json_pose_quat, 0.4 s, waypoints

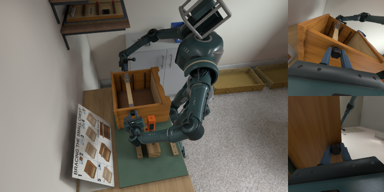R 515 -68 979, -25 97 0, -13 -3 99, 29. L 414 316 979, 20 -95 -23, -94 -25 24, 29. Base. Camera 297 946 1850, 5 -67 -75, -100 -8 0
{"right": {"position": [0.515, -0.068, 0.979], "rotation": [0.040, 0.137, -0.695, -0.705], "gripper": 0.029}, "left": {"position": [0.414, 0.316, 0.979], "rotation": [0.447, 0.665, -0.415, 0.430], "gripper": 0.029}, "base": [0.000, 0.000, 0.000]}

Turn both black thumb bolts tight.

{"right": {"rotation": [0.150, 0.026, -0.704, -0.694], "gripper": 0.027}, "left": {"position": [0.415, 0.317, 0.978], "rotation": [0.352, 0.615, -0.495, 0.503], "gripper": 0.027}}
